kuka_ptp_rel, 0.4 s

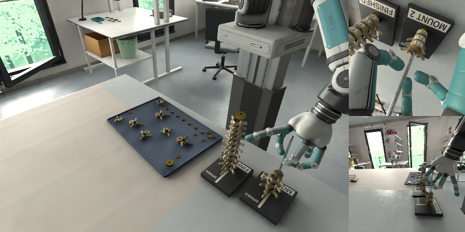R joints -60 57 73 -32 52 17, 486 527 157, 39 -16 -91, 44 90 3, 24, tips 0 -20 132, 112 -37 129, 12 16 133, -12 16 132, -112 -36 129. Torso joints 887. Base. Camera 974 721 626, -45 -68 -59, -83 56 -2

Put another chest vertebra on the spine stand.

PTP_REL {A1 5.20, A2 -1.27, A3 -2.46, A4 19.54, A5 1.18, A6 -18.09}
GRIP(23.6)
